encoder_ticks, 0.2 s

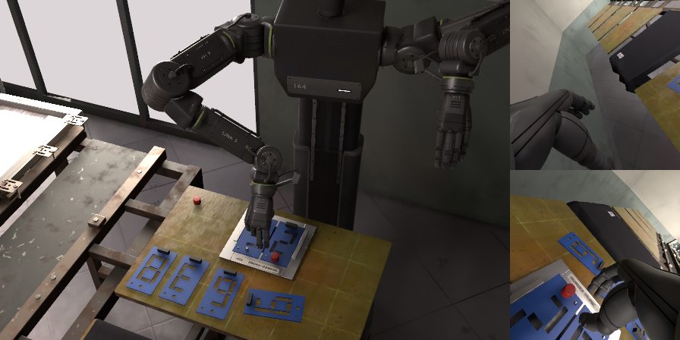R joints 97 30 -127 118 35 -64 110, 477 -86 66, 0 0 -100, 100 2 0, 28, tips 12 19 104, 20 60 105, 6 60 105, -8 34 49, -18 33 45. L joints -5 121 27 122 101 -62 48, 447 282 394, 0 0 -100, -100 0 0, 81, tips 13 10 103, 18 -89 104, 3 -90 105, -11 -90 102, -24 -88 86. Torso joints 895. Base. Camera 1451 146 1221, -71 -18 -68, -22 98 -4
3148,2393,599,3396,2451,1321,3300,28,12,19,104,20,60,105,6,60,105,-8,34,49,-18,33,45,1989,3430,2357,3437,3194,1341,2592,81,13,10,103,18,-89,104,3,-90,105,-11,-90,102,-24,-88,86,895,0,0,2048

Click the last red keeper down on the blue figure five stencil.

3154,2593,576,3520,2358,1391,3145,30,12,18,104,20,61,105,6,60,105,-8,35,52,-18,34,47,1989,3432,2359,3435,3196,1340,2591,81,13,10,103,18,-89,104,3,-90,105,-11,-90,102,-24,-88,86,894,0,0,2048
